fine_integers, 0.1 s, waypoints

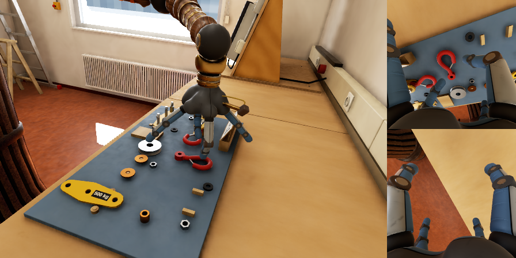R 353 -671 1252, 1 -1 -100, 17 -99 1, 195, tips 0 -110 179, 109 0 179, 0 109 179, -109 0 179. L 732 -13 1059, -1 1 -100, 30 -95 -2, 65, tips 0 49 179, 146 0 157, 0 -35 166, -146 0 157. Base. Camera 771 -603 1416, -9 88 -47, 99 15 8
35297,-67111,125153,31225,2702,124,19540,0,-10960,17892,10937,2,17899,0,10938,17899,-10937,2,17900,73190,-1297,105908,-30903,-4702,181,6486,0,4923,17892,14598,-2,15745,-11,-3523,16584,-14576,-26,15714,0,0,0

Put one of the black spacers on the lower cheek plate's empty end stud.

35280,-67026,125198,31226,2703,135,19540,0,-10955,17894,10935,2,17900,0,10935,17900,-10935,2,17900,76173,-7571,104444,-30870,-5535,70,4588,0,3327,16430,14629,-1,15717,-10,-2910,16241,-14530,-34,15782,-4,46,1
